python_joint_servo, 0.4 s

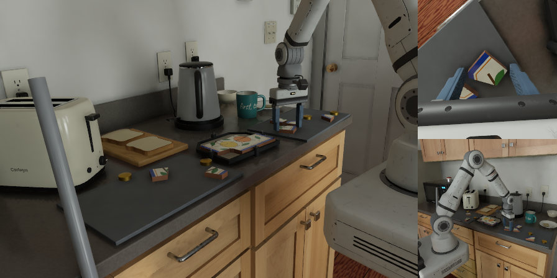R joints 17 29 115 0 37 3, 516 -138 29, 0 0 -100, 34 94 0, 71. Torso joints 538. Base. Camera -167 722 351, 75 -59 -32, -63 -78 -4
arm.servo_j([0.293, 0.500, 1.999, -0.006, 0.645, 0.057])
arm.gripper.move(0.071)
torso.move(0.538)
base.move(0.000, 0.000, 0.000)

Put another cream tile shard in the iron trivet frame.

arm.servo_j([0.292, 0.491, 1.998, -0.006, 0.654, 0.058])
arm.gripper.move(0.056)
